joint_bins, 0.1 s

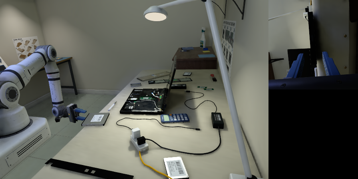R joints -11 69 120 110 -87 98, 385 -151 7, -16 -99 0, 0 0 -100, 40. Torso joints 454. Base. Camera -424 -766 505, 88 31 -35, 30 -95 -9

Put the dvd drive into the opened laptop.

131 129 129 125 128 129 93 128 128 128 128
